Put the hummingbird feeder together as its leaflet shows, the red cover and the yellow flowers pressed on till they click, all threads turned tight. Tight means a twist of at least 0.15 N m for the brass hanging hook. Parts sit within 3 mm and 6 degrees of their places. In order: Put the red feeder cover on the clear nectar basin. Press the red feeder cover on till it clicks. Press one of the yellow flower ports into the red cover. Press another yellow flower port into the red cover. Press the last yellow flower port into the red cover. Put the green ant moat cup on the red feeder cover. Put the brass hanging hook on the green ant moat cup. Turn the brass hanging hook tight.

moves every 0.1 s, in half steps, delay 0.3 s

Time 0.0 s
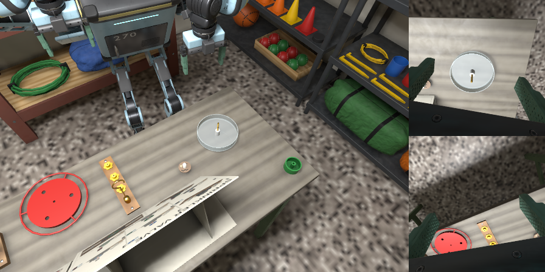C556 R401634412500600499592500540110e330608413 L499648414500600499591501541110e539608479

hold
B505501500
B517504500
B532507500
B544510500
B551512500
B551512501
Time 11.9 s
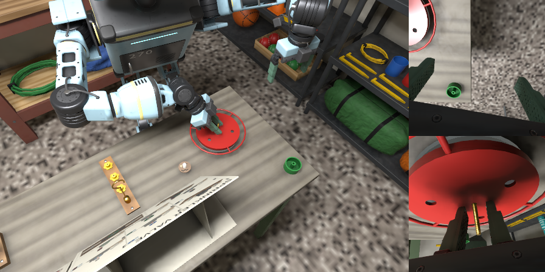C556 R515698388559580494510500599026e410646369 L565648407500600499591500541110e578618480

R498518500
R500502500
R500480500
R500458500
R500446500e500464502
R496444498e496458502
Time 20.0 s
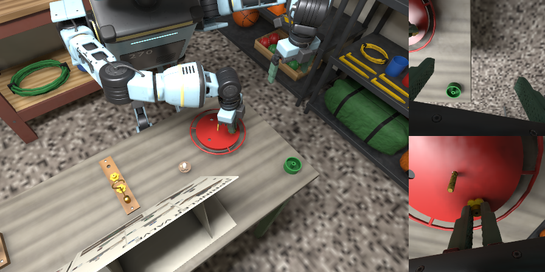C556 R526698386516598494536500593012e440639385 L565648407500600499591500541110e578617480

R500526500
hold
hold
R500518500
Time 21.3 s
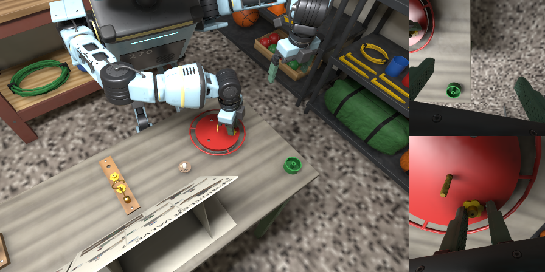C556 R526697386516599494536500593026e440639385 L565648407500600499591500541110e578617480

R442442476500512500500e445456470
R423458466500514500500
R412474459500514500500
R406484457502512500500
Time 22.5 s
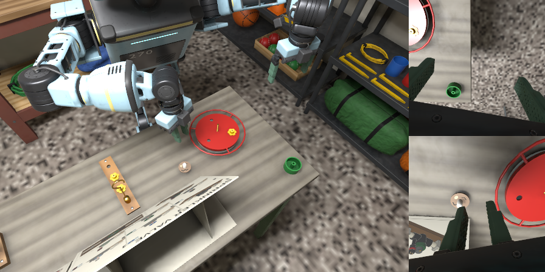C556 R478682365515598489559500581026e393628368 L565648407500600499591500541110e578618480

R409516459502514500500
R407516459500512500500
R409518459500512502500
R409520459500514502500e423510522
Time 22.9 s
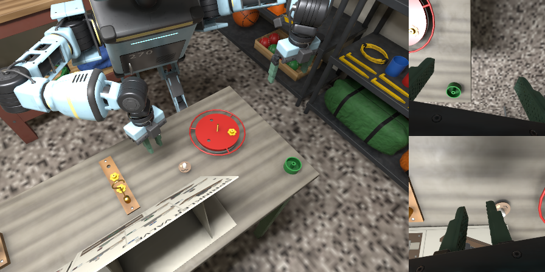C556 R460684357513598488566500575026e378630368 L565648407500600499591500541110e578618480

R411526459500514500500
R419532462500512500500
R442538472500510500500
R465536485500508500500
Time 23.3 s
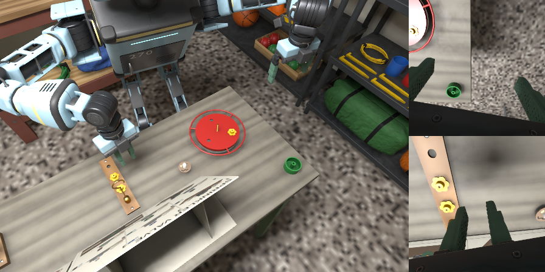C556 R437689346512598487574500567026e356635373 L565649407500600499591500541110e578618480

R483522493
hold
hold
hold
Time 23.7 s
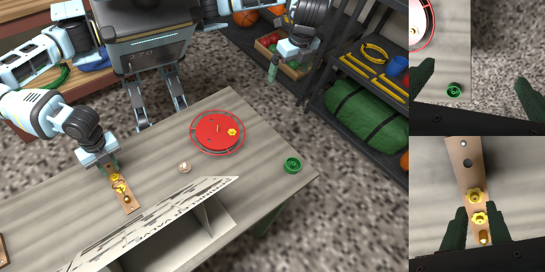C556 R428696342511598487578500563026e349639375 L565648407500600499591500541110e578618480

R502516500
R502534498
R500538498
R500530500
R500516500
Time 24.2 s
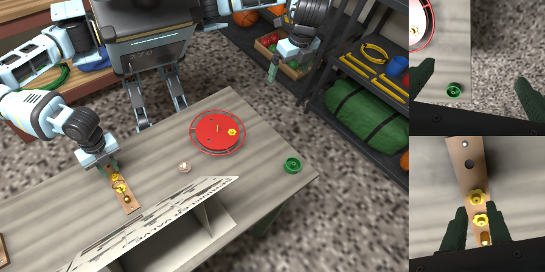C556 R428698342511598487578500563026e350640375 L565648407500600499591500541110e578618480

hold
hold
R500500500500500500474
hold
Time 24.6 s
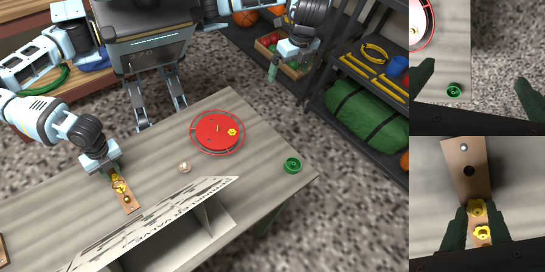C556 R428704342511598487578500563026e350642375 L565648407500600499591500541110e578618480

hold
hold
hold
hold
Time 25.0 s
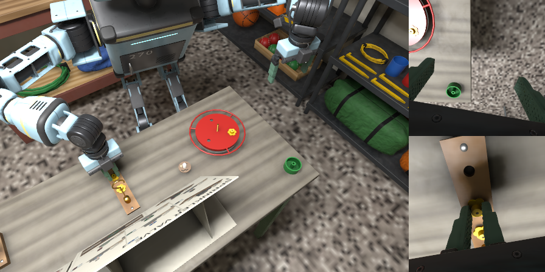C556 R428704342511598487578500563013e350642375 L565648407500600499591500541110e578618480

R500486500
R502468502e504480500
R517454513
R534450525
R555458540
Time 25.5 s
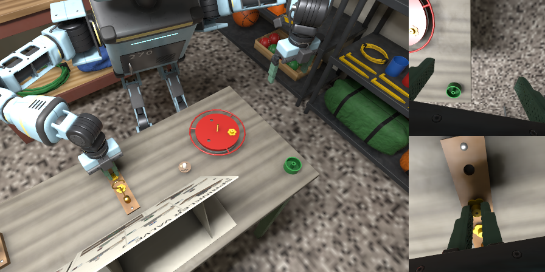C556 R428700342511598487578500563013e350640375 L565648407500600499591500541110e578618480

R570468551
R579476556500500502500
R581482558e571474480
R581488558
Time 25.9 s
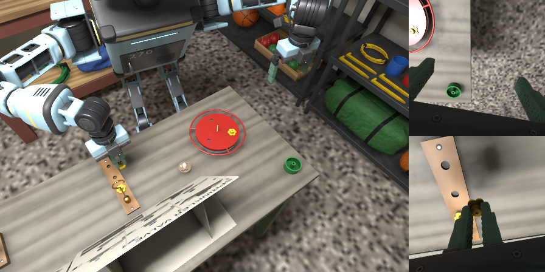C556 R439691350511598486578500563013e358635372 L565648407500600499591500541110e578617480

R579490558
R581492558
R581494558
R581494558
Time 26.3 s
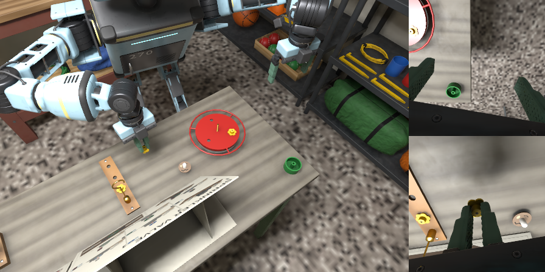C556 R455688362510598486578501563013e370632369 L565648407500600499591500541110e578618480

R581494558e589484505
R581496558
R581496558
R581498558
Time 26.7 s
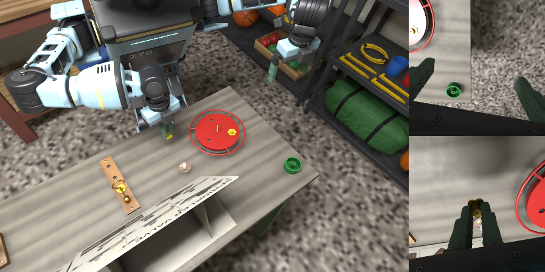C556 R473687375510599486578500563013e389630367 L565648407500600499591500541110e578618480

R581500558
R579502556
R574504552
R559510541e560498529
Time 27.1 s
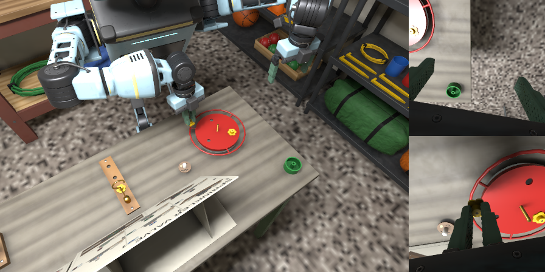C556 R491686387511598486578500563013e410628371 L565648407500600499591500541110e578617480

R540516529
R519510515
hold
R500500500
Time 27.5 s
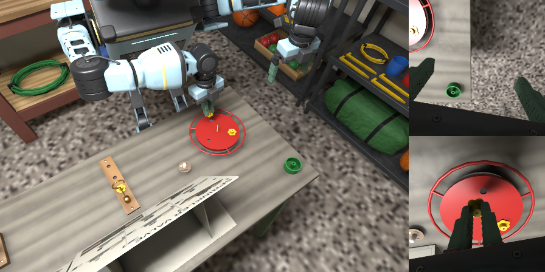C556 R506688398511598486578500563013e429628379 L565648407500600499591500541110e578617480

hold
R500502500
R500516498
R500530498
R500530498
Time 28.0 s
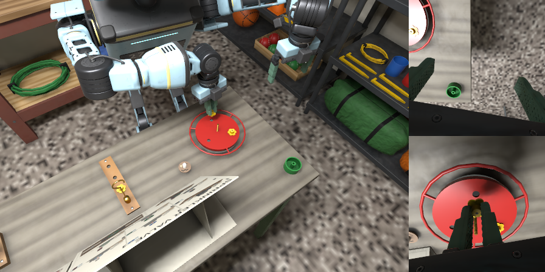C556 R507688399511598486578500563013e430628379 L565648407500600499591500541110e578617480

R502524500
R500522500
R500522500
R500520500
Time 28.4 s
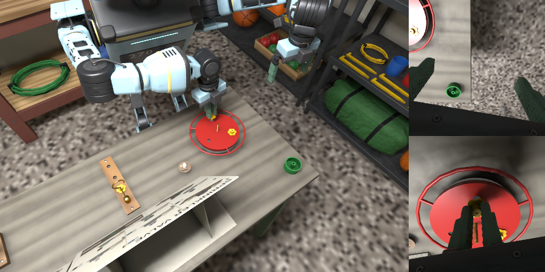C556 R507693399511598486578500563013e430631379 L565648407500600499591500541110e578617480

R500520500
R500520500
R500526500
hold
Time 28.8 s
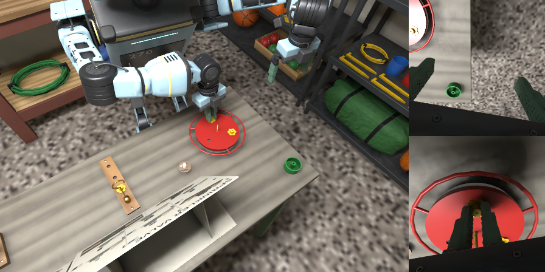C556 R507698399511598486578500563013e430633378 L565648407500600499591500541110e578617480

hold
R500516500
R500510500502500502513
R500508500
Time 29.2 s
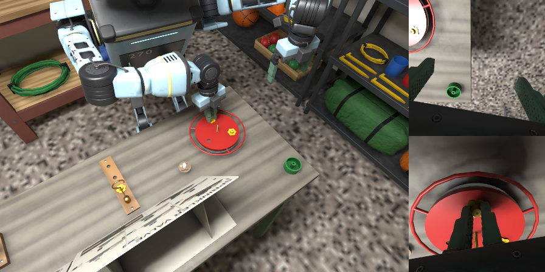C556 R507698399512598486578500563012e430634378 L565648407500600499591500541110e578617480

hold
hold
R498504498
R498488498
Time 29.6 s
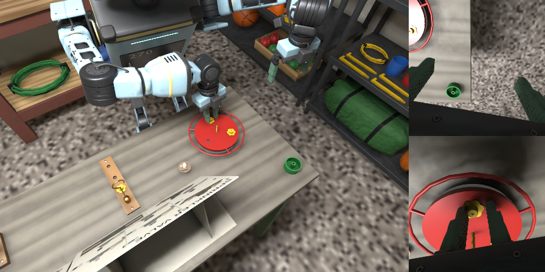C556 R507698399511598486578500563025e430634379 L565648407500600499591500541110e578617480

R496468496
R483452485
R463450469
R444462448
R433476435
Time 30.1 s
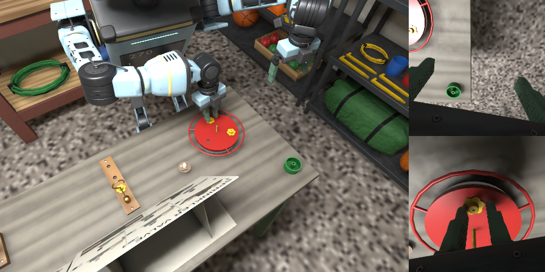C556 R507694398511598486577500563025e428631378 L565648407500600499591500541110e578617480

R426488432
R427492434e416496477
R426496432e418496482
R426498432
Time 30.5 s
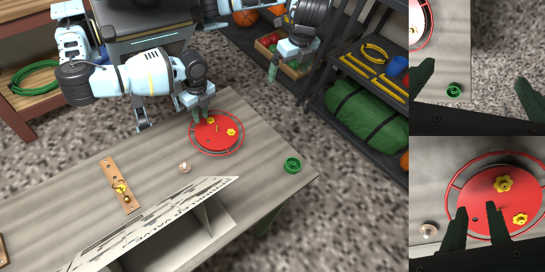C556 R494686386511598486578500563025e412628371 L565648407500600499591500541110e578617480

R424500430
R424502432
R426502432
R426504432e426510502
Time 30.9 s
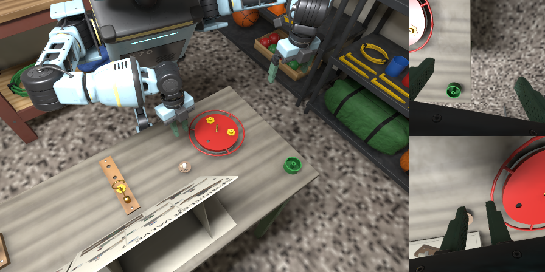C556 R477685371511598487578500563025e393629368 L565648407500600499591500541110e578617480

R426506432e432508505
R426508432e435506509
R426510432
R426510432
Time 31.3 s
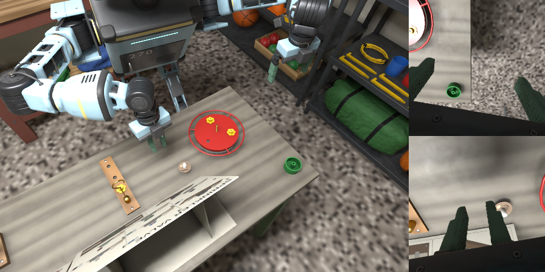C556 R461686356511599487578500563025e376631368 L565648407500600499591500541110e579617480

R429520433
R435528439
R454534455
R472536474
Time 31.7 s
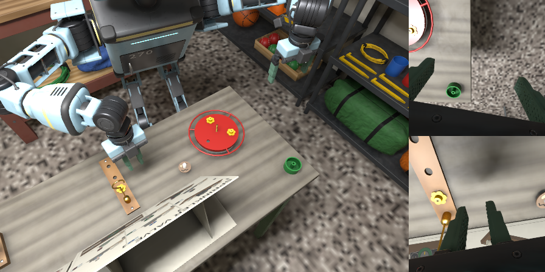C556 R446688342511599487578500563025e366634369 L565648407500600499591500541110e578617480

R487522489
hold
R502500500
hold
